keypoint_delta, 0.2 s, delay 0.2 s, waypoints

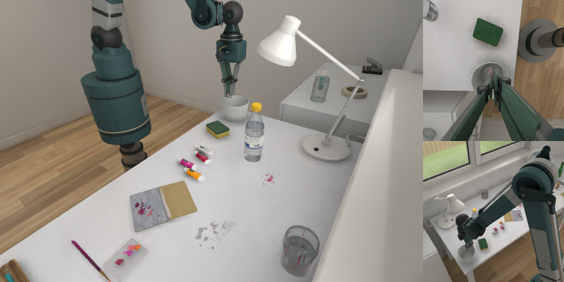R 69 399 987, -1 100 -2, -80 0 60, 2. Camera 542, -2 56 83, 100 4 0

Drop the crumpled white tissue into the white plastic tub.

R513545510500500507507500500
